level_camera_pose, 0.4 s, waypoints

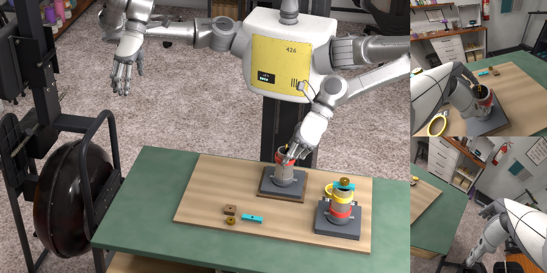R -226 908 1576, 0 100 0, -40 0 -92, 104, tips 9 -10 133, 25 112 135, 7 113 135, -11 113 131. L 223 1042 1376, -46 88 12, 24 -1 97, 35, tips 13 -15 134, 17 -83 135, 7 -49 68, -11 -46 60. Base. Camera 2029, -1 58 82, 100 1 0
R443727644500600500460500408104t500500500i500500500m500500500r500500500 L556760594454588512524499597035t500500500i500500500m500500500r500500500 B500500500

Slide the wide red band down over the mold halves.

L556761594455589512524498597020t502470494i502528493r500501501
